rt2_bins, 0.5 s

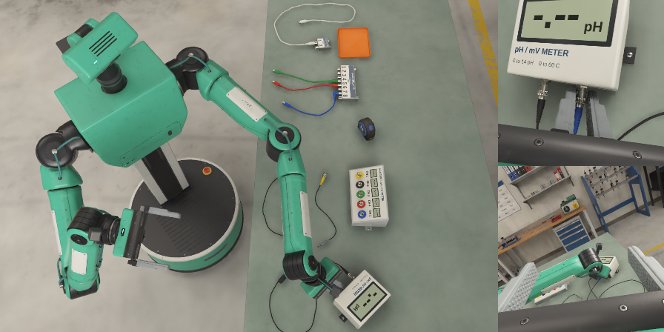R 586 -122 400, 73 68 -7, 64 -72 -27, 110. L 862 191 42, 40 38 -84, 7 -92 -38, 13. Camera 1019 -95 1310, -45 23 -86, 59 80 -10

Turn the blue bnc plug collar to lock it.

0 129 127 128 128 128 128 0 124 125 127 198 133 129 255
